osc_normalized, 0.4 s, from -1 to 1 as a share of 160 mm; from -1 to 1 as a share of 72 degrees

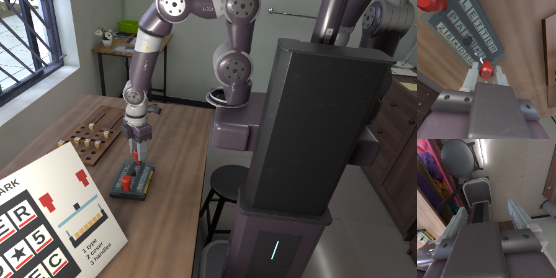R 306 -167 280, 0 0 -100, 0 -100 0, 94. L 25 459 77, 1 0 -100, 68 73 0, 37. Base. Camera -739 223 661, 84 1 -54, 8 -99 10

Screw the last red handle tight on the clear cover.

[0.000, 0.000, 0.000, 0.000, 0.000, 0.000, -1.00, 0.002, 0.001, 0.003, -0.004, 0.000, 0.675, 0.22, 0.000, 0.000, 0.000]
